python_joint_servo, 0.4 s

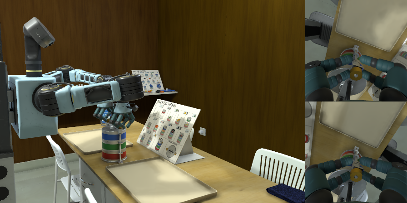R joints 102 31 -97 106 -81 86 53, 430 -70 178, 1 0 -100, -93 -36 -1, 12, tips 19 -14 109, 19 14 109, -19 18 111, -19 -17 111. L joints 105 41 -100 112 -80 85 90, 421 120 177, 0 0 -100, 94 34 0, 12, tips 19 14 109, 19 -14 109, -19 -18 111, -19 17 111. Torso joints 628. Base. Camera -167 -1255 524, 54 83 -16, 84 -54 1
right.servo_j([1.777, 0.545, -1.695, 1.850, -1.415, 1.505, 0.924])
right.gripper.move(0.012)
right.move_thumb(0.019, -0.014, 0.109)
right.move_index(0.019, 0.014, 0.109)
right.move_middle(-0.019, 0.018, 0.111)
right.move_ring(-0.019, -0.017, 0.111)
left.servo_j([1.828, 0.717, -1.753, 1.963, -1.398, 1.488, 1.569])
left.gripper.move(0.012)
left.move_thumb(0.019, 0.014, 0.109)
left.move_index(0.019, -0.014, 0.109)
left.move_middle(-0.019, -0.018, 0.111)
left.move_ring(-0.019, 0.017, 0.111)
torso.move(0.628)
base.move(0.000, 0.000, 0.000)

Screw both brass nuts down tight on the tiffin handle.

right.servo_j([1.781, 0.551, -1.700, 1.865, -1.412, 1.500, 1.086])
right.gripper.move(0.020)
right.move_thumb(0.019, -0.018, 0.109)
right.move_index(0.019, 0.018, 0.109)
right.move_middle(-0.019, 0.000, 0.094)
right.move_ring(-0.019, 0.002, 0.093)
left.servo_j([1.817, 0.719, -1.744, 1.955, -1.403, 1.494, 1.402])
left.gripper.move(0.019)
left.move_thumb(0.019, 0.018, 0.109)
left.move_index(0.019, -0.017, 0.109)
left.move_middle(-0.019, 0.000, 0.094)
left.move_ring(-0.019, -0.001, 0.094)
